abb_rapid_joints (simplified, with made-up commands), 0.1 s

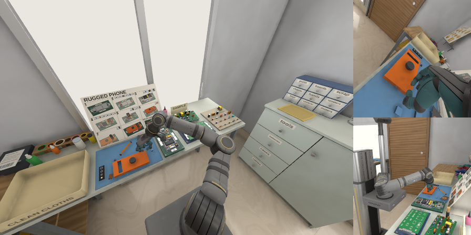R joints 61 86 105 108 -60 73 -36, 438 95 884, -1 -1 -100, 12 99 -1, 5, tips 14 26 91, 15 52 92, 5 36 62. Torso joints 448. Base. Camera 16 119 1431, 69 -35 -63, -46 -89 0
MoveAbsJ [61.4,86.1,105.1,107.9,-60.2,73.2,-35.6], v10, fine, tool0;
g_MoveTo 5.1;
Set_thumb [14.4,26.5,90.8];
Set_index [14.7,52.5,91.9];
Set_middle [5.1,36.0,62.0];
Set_torso [448.0];
Set_base [0.0,0.0,0.0];

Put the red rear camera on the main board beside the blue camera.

MoveAbsJ [49.2,82.1,101.7,103.5,-63.2,66.3,-27.9], v500, fine, tool0;
g_MoveTo 5.3;
Set_thumb [14.3,26.2,90.8];
Set_index [14.4,52.3,91.8];
Set_middle [5.1,36.1,62.3];
Set_base [0.0,0.1,0.0];
